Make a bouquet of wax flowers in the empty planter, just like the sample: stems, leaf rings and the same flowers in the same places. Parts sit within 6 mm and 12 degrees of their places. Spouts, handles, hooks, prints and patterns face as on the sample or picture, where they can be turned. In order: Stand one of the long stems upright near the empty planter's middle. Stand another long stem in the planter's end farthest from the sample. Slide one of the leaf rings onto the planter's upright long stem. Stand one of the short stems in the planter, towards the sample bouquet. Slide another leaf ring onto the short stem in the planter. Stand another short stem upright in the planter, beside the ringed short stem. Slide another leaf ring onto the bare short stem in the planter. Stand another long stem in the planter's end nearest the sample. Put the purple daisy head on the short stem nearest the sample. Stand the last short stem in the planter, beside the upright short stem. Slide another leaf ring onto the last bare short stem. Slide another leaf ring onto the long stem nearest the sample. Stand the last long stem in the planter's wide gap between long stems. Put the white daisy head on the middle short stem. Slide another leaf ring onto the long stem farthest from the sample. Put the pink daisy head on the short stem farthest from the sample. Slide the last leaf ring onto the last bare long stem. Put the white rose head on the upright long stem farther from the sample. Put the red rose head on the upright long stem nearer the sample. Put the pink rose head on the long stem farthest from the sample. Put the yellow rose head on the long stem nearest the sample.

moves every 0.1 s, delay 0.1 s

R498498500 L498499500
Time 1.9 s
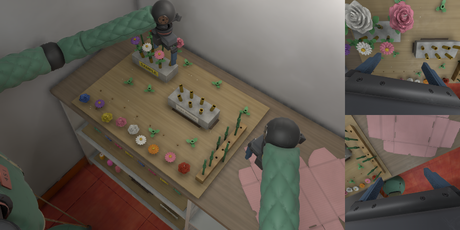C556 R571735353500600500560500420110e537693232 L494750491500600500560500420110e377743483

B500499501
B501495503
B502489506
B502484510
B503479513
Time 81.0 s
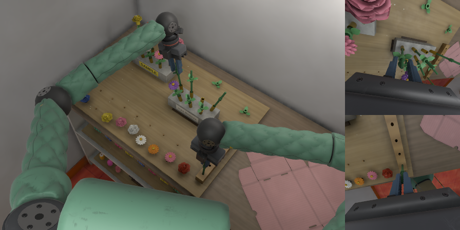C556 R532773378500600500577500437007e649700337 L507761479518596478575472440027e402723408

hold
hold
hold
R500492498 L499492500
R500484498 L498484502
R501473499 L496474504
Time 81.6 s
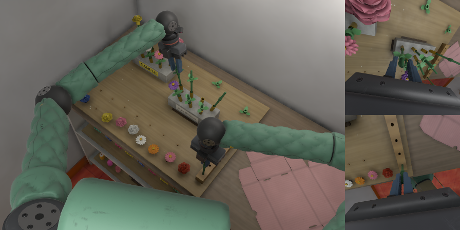C556 R532770378500600500577500437007e649698337 L507758480518596478575472440027e402721408

R503464500 L494469504
R510461507 L490476495501499501500
R518462516500500501500 L487488483501497502527
R520466527e508481494 L482500470502495502500
R518470537500500501500e504482499 L478507461502493503500
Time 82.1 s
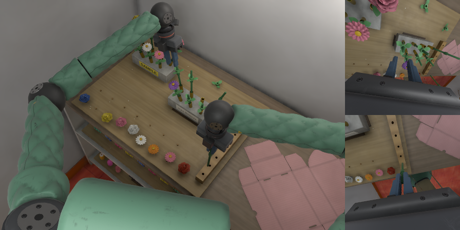C556 R538751386499600500578501437007e653687335 L501750474517597480578475443048e394719406

R512476542500500502500e497489505 L477513457502492504500
R510479545e493493509 L478517456502491504500
R509483547501500502500e490493512 L478518457503491504500
R508485548e488496514 L478520457503490505500
R507487549501500502500e483499518 L479521457503490505500
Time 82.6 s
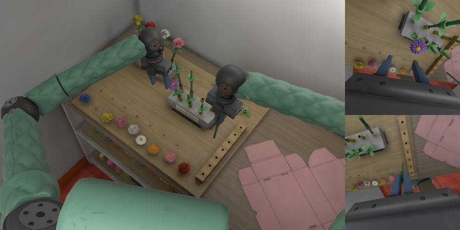C556 R544741410496600500577503437007e650681339 L488760452512599488588484455054e373724395

R505490549501500502500 L480522457503490505500
R503493549501500502500 L480523459503490505500
R501495549 L480524460503490504500e479505482
R499499551501500501500 L480528460502490504500e479505481
R496504549501500502500 L482529462502491504500
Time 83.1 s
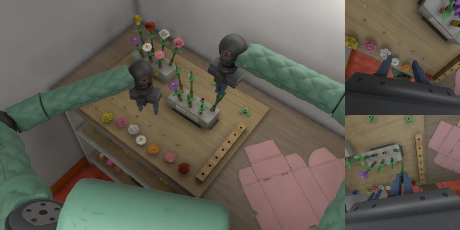C556 R545738438493600500577506437007e640681349 L477773431505600496596494472054e358727384

R491511546 L483533464502492504500
R488517540501500501500 L486534469502493504500
R487518526 L491528480502495503500
R488517513 L496522488501497502500
R493510503 L499512494
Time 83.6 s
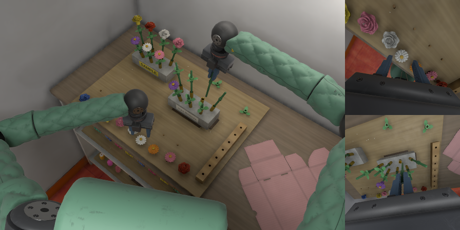C556 R539746457491600500577508437007e627685359 L470790418500600500599500483054e352731376

R499503499501500501500
R500499498 L501499499
hold
hold
R500499499
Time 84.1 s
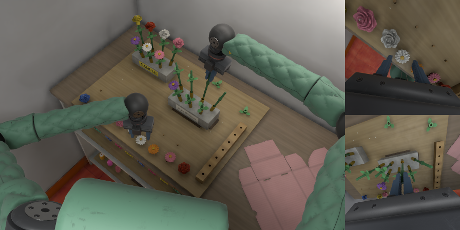C556 R538747457490599501577509437007e626686359 L470791417500600500599500484054e351732375

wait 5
R501498498
hold
hold
hold
R500503499 L500501499501499500500
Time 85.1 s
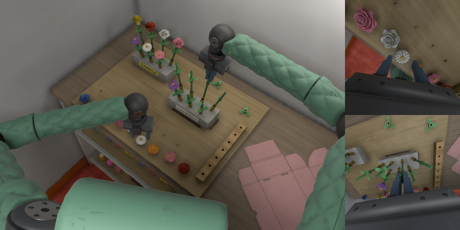C556 R538747457490599501577509437007e627686359 L470791417500600499599500483054e352732375

R499507499501501499500 L500503498
R499510499 L500508498
R499510499 L500511499
R499514499 L501512499
R499517499 L501510499
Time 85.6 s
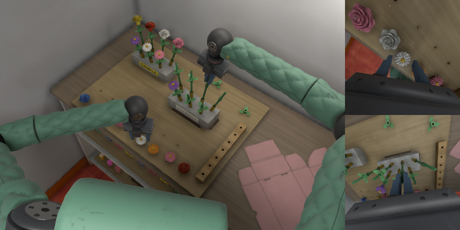C556 R538752457491600502577509436007e626688360 L470796417500600500599500484054e352733374

R499515499 L500507499
R500510498 L500504499
R500504498
hold
R500499498500500500520 L500498498500500499484
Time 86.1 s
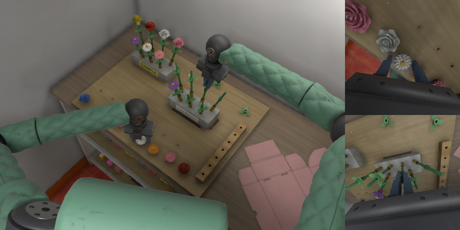C556 R537758457491600502577509436007e625692360 L470799417500600500599500484054e352735374

hold
hold
hold
R501498499 L501498499
hold
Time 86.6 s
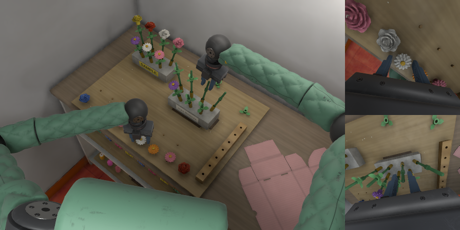C556 R537759457491600502577508436027e625692360 L470799417501600500599499484054e351735373

hold
hold
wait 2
R502492498 L501492499
R503483498 L502484500
R506472498500501500500 L509474505502502500500
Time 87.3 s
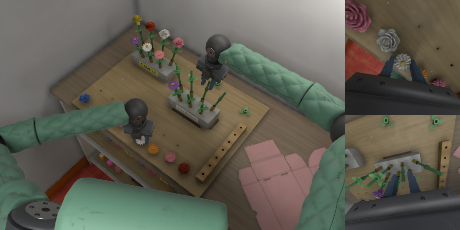C556 R537757457491600502577508436027e626690359 L470797417501600500599499484042e351734374

R509468498500503500500 L517467511503506500500e516494519
R518477498499505500500 L526463517504509499500
R526494497499507499500 L530463521504510498500
R534513497499512499500 L533464523505511498500
R537526497499515498500 L534464524506512498500
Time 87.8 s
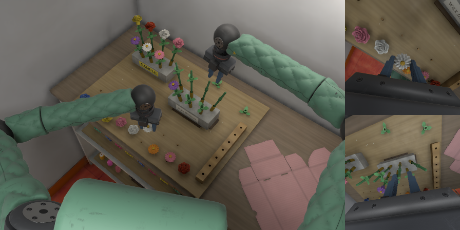C556 R546748456492600502571507430027e632687356 L482780426503600506596499471042e362731385

R537533497499517498500 L535466524506513497500
R532533497499517498500 L535466524505513497500
R531535497499517498500 L535466524505513497500
R529534498499517498500 L535468523506512498500
R529536497499518498500 L535470524506511498500e534490522
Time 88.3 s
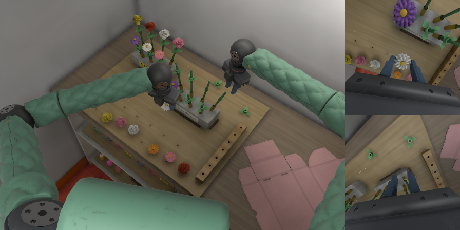C556 R564767456496600501545503411027e638695350 L500762439510599514586498449042e377727396

R529537497499517498500 L535472524505510498500
R529539497500516498500 L529479519503508498500
R527540497500515498500 L521488514502505499500
R521533498499512499500 L511494507
R514523498500507499500 L504497502
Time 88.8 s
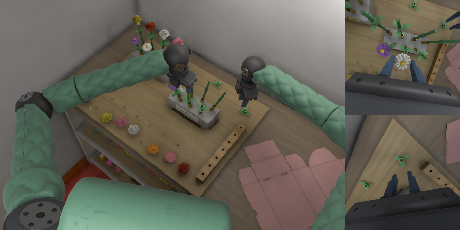C556 R579788455499600500517500401027e639704346 L515752450515597518578500437042e389723403

R506511498500503499500
R502503498500501500500
hold
R501499499
hold
